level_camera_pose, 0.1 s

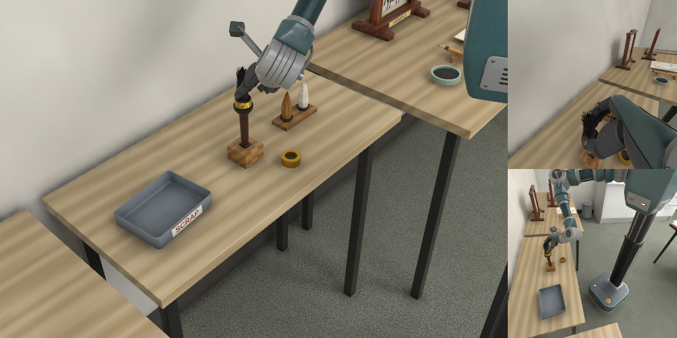R -39 698 1090, -55 79 27, 45 0 90, 22, tips 15 27 124, 23 64 125, 7 64 126, -10 40 66, -21 39 60. Base. Camera 892, -2 65 76, 100 3 0
R490674523445579527545500590022t500500500i500500500m500500500r500500500l500500500 B500500500

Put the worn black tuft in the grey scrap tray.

R490674523445579527545501589005t501513497i499495498m499494497r500500498l501500498
